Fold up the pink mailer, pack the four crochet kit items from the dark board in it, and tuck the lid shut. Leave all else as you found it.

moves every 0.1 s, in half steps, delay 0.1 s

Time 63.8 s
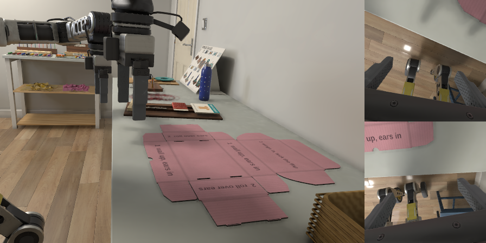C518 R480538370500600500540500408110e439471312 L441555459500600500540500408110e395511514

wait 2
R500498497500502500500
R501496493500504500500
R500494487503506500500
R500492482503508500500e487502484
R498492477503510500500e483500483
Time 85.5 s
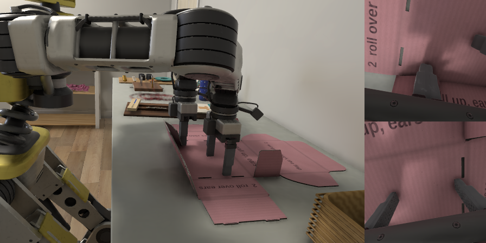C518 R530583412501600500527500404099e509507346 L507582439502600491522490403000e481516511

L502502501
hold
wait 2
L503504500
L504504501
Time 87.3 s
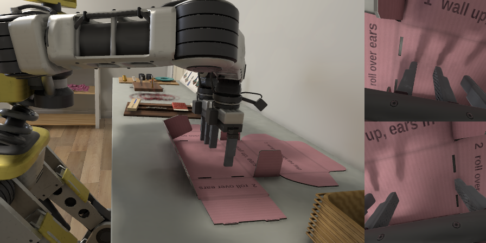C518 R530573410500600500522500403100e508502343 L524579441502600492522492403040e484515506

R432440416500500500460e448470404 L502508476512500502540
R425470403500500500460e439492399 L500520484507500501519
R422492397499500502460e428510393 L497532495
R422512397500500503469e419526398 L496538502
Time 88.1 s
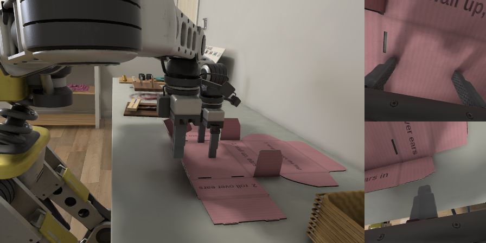C518 R502565375501600501522501402000e482502306 L524583436501600500522500402099e488516497

R501582498
R500548500
hold
R503502500
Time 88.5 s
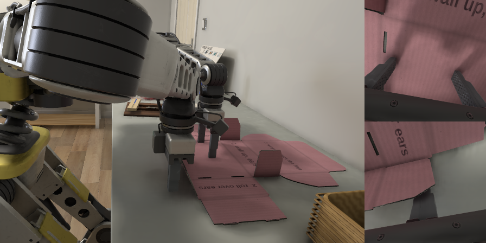C518 R502581374500600500522500402000e483508307 L524583436501600500522500402099e488516497

hold
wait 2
R504500501
hold
R504502501
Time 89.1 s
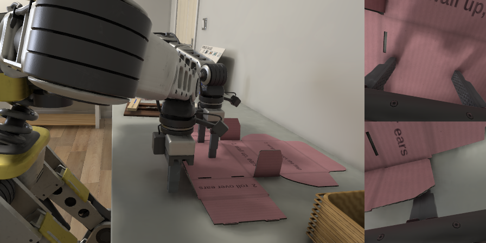C518 R502581374500600500522500402000e483508307 L524583436501600500522500402099e488516497

hold
hold
hold
R524502502501500496500 L495536503
R550502506503500490500 L493536505
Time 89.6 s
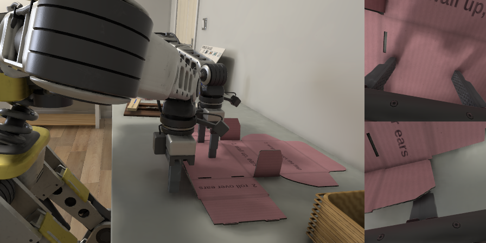C518 R502581374500600500522500402000e484508307 L524583436501600500522500402099e488516497

R575502516505500488500e523492522
R589502528505500491500
R582498543505500497500
R559494555505500504500
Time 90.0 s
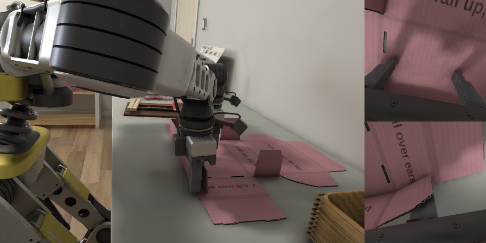C518 R516581378507600503522502402000e488507311 L524583436501600500522500402099e488516497

R530484564504500511500 L495536506
R507480569501500514500 L498536506
R493494567501498511500
R487510562503500505500e528500542
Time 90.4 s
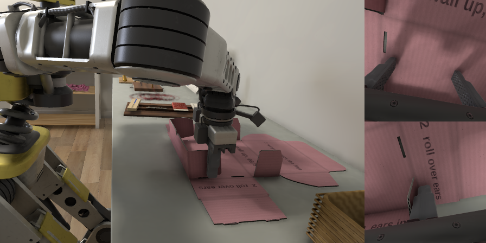C518 R523578390501600506522505402000e498505322 L524583436501600500522500402099e488516497

R479518550506500502500e518502531
R473518538504500501500
R474516525
R477512515502500501500
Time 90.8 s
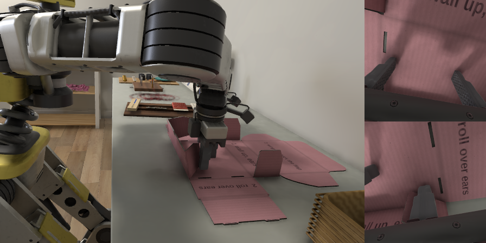C518 R519580401499600508522508403000e502506330 L524583436501600500522500402099e488516497

R486508507
R497504503502500501500
R502504501
hold
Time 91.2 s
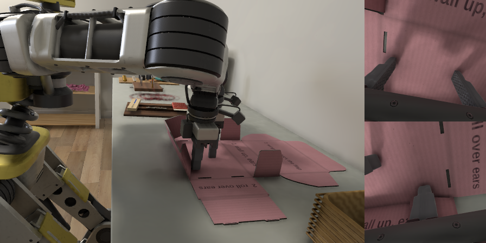C518 R515582403498600509522509403000e503507331 L524583436501600500522500402099e488516497

hold
hold
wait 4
R523488475488500498500
R543468450480502496500
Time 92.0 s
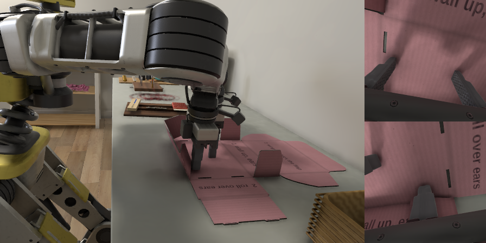C518 R515582403498600509522510403000e503507330 L524583436501600500522500402099e488516497

R542448438486512498500
R529436441496528499500
R532444459500554500500
R538458483499576502500e493476496
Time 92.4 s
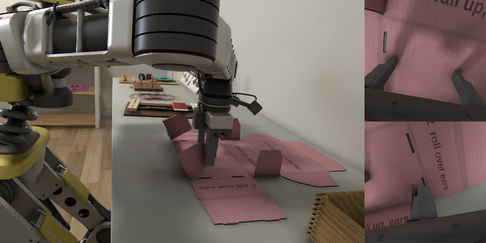C518 R522572391500600500512500401000e499502325 L524583436501600500522500402099e488516497

R548468499499588502500e506478515
R557472506500590500540e512482526
R571482518500588500540
R582492530499588502540
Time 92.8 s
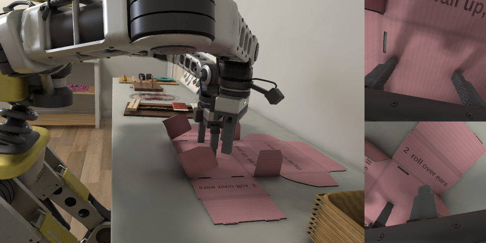C518 R532563390500600500453500412000e499497326 L524583436501600500522500402099e488516497

R591502538499588502540
R591508540500586500540
R574526533501568498540
R552544523500544497540
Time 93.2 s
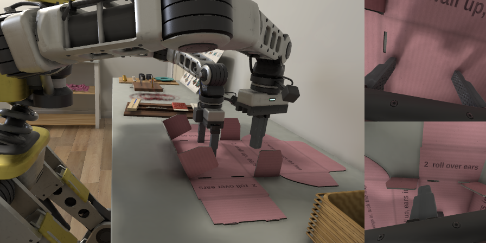C518 R550562397499600500409499458004e506498341 L524583436501600500522500402099e488516497

R528556510498522499540
R516570503500508500540
R509570502500498503540
R498560512
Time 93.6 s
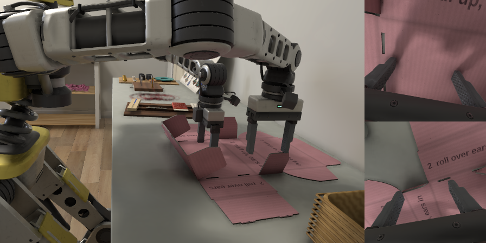C518 R557567398503600499402503481077e508501346 L525583437502600500523500403099e488516497

R508490499500502500500 L509506502498500499500
L508506506
R504482493
L501506498
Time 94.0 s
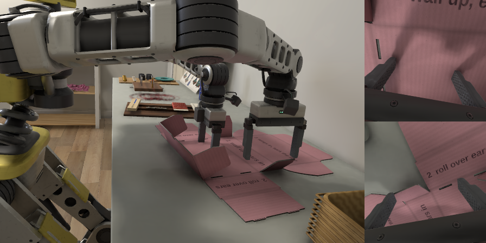C518 R558568398504600499402503483110e509501346 L525583437500600500524500403099e487516498

hold
hold
R497490503 L498514499
R495472509 L496522499
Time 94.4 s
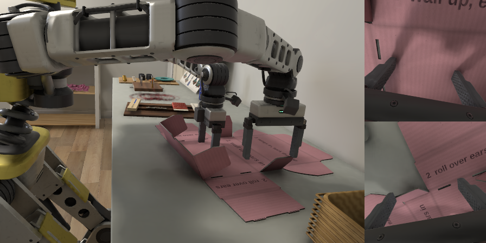C518 R558569398503600499402503482110e508501346 L525583437500600500524500403099e487516498

R491460511502498501500 L493530499
R485462511502494504500 L490538499
R479476506500492506500 L486540498500506503500
R477492502500490506500 L480542496500512503500
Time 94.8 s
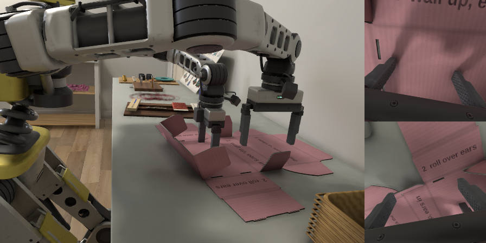C518 R555560400502600500402502479110e508498346 L525583437502600500524500403099e487516498

R486504498 L474542494500518503500
L469542490500522506500
L467542490500522506500
L465542489500522506500
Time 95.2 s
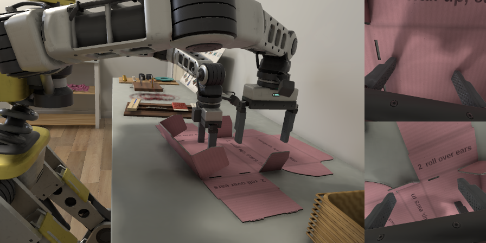C518 R552560400500600500403500476110e507497344 L524583437503600500517500401099e487516498

L465542489499520507500
L467542490499518507500
L470542493499514507500
hold
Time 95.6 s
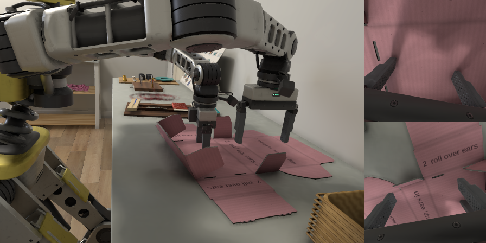C518 R552560400500600500403500476110e507497344 L521583435504600500507500400099e487515498

hold
hold
R508502481504500501460 L477542496499510507500
R517506462507498504460 L475542495499514507500
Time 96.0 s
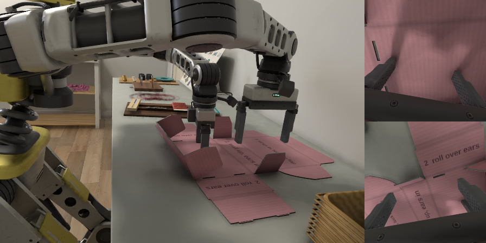C518 R552560400500600500403500476110e507498344 L521583435504600500506500400099e487515499

R521508447510498503460 L473542495502516507500
R522512446513498503460 L473542495502518507500
R519528453515500504460 L473542495500518506500
R514546468515500504468 L474542497500516506500
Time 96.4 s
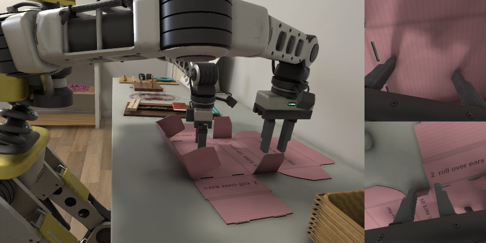C518 R556562389497600509403500475022e505500337 L520583435504600500499500400099e487515499

R509552486512500502500 L477542499501512508500
R503544497509500502500 L480542499
R502526501 L484542500502504507500
L490542502500498506500
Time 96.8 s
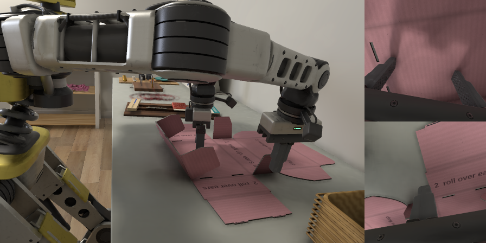C518 R557572386495598517403499475000e504507333 L519583434503600500496500400100e487515499

hold
hold
R503504503
hold
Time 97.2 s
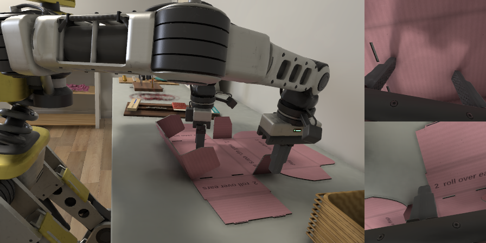C518 R557572386495598517403500475000e504507333 L519583434502600500496500400100e487515498

R503502505502498501500
R516500524504492501500
R525500548509486502500
R515498554510488503500
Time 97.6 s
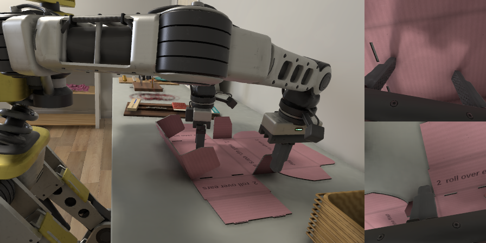C518 R559571390494598519404500471000e505508335 L519583434502600500496500400100e487516498

R496498549512496505500e509502521
R488498548515500504500e502502507
R486502551516500506500e502508507
R486510551512500505500e504512511
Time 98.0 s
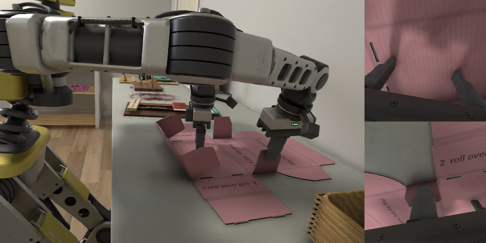C518 R558571401490596528405500468000e508509341 L519583434502600500496500400100e487515498

R487516549507500504500e504506517
R488524545e508508522
R489532541
R491536532
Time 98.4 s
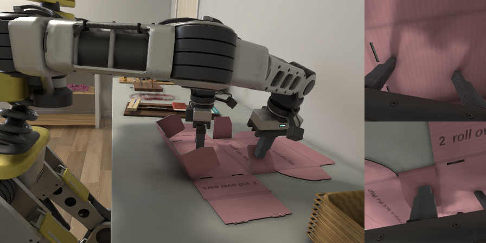C518 R555574411489594532405500467000e509511344 L519583434502600500496500400100e487515498

R493536523
R497528513
R500520506
hold
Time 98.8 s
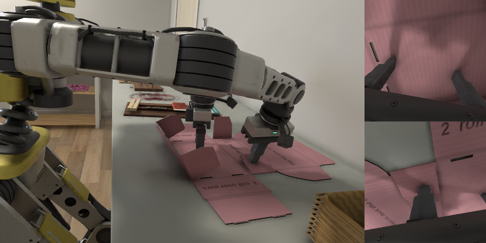C518 R553580415489594532405500467000e510514347 L519583434502600500496500400100e487516498

R504504498
R507482485497500500500
R513456469494500498540
R516432459484500494540
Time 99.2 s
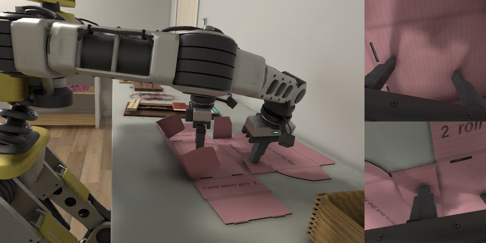C518 R554578413489594531405500467000e510514347 L519583434502600500496500400100e487516498

R517424455471500491540
R511436462461500488540
R503458474456500487540
R502480486471500491531
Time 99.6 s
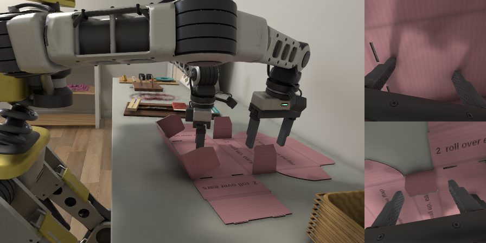C518 R556563404497600509405500467090e509503347 L519583434502600500496500400100e487516498

hold
R503504497497500500500
R502504501
hold
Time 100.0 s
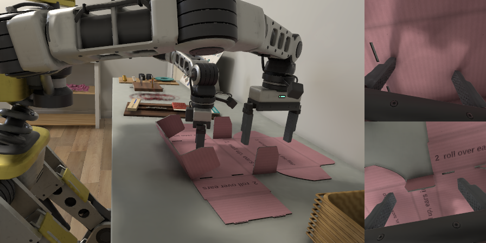C518 R556561403500600500405500468110e509499350 L519583434502600500496500400100e487516499

hold
hold
R503528500
R503554500
R503566500
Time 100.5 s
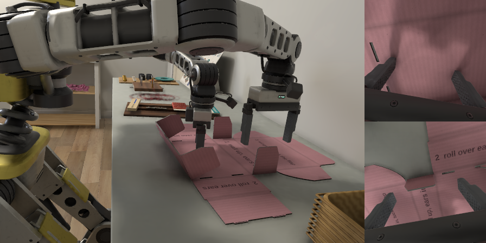C518 R556563403500600500405500468110e509499350 L519583434502600500496500400100e487516498

R502556501 L493542502
R491534498 L496542505500494503500
R481512495 L499542507500492503500
R482498493e494486482
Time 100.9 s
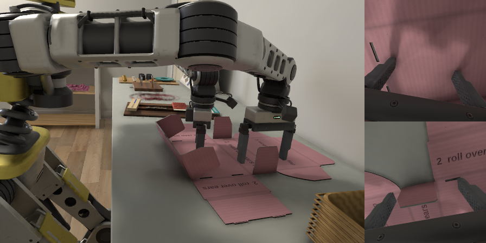C518 R555574403500600500405500468110e510505350 L519583434502600500496500400100e487516498

R484494494
R482490493
R476486491
R469482490499500507500
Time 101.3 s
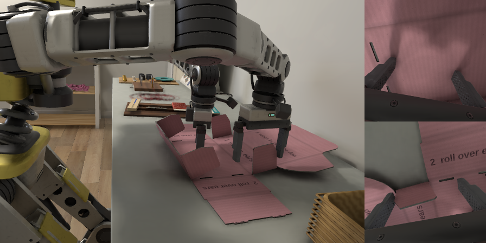C518 R552571402502600501405502468110e509502346 L519583434501600500496500400100e487515498

R462482486497500510500
R455484485494500516500
R453486484493500520500
R452490483493500520500
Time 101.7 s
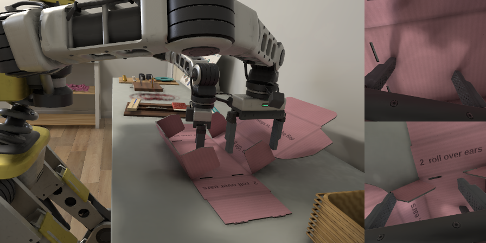C518 R546565400499600500405499468110e507498342 L519583434501600500496500400100e487516498

R450494482493498520500
R452500483493498518500
R456506484494500516500
R460512485
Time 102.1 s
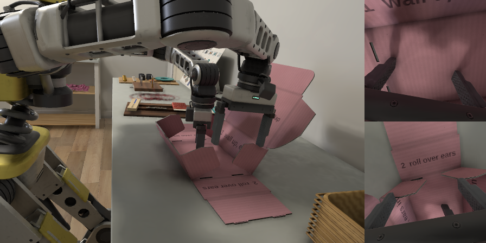C518 R536562397490599497406490468110e505497338 L519583434501600500496500400100e487516498

R467518490
R475518492
R481518495500498503500
R488520495500498500500 L496540507500494503500
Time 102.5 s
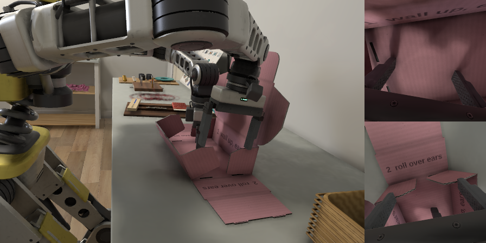C518 R530563395487599496406487469110e503497334 L519583434501600500496500400100e487516498

R493520496500500497500e497498495 L496540507500496503500
R504520501 L495540506500498503500
R512526502501500498482
R516532503504500493500
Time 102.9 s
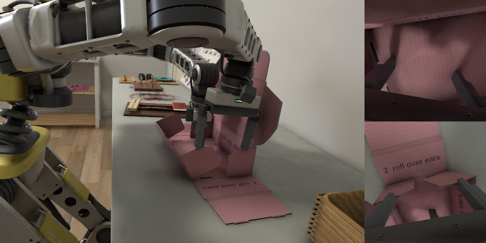C518 R528564394490599497406490468109e502496333 L519583434501600500496500400100e487516498

R514536502503500490473
R507536501502500491500
R501530498
hold
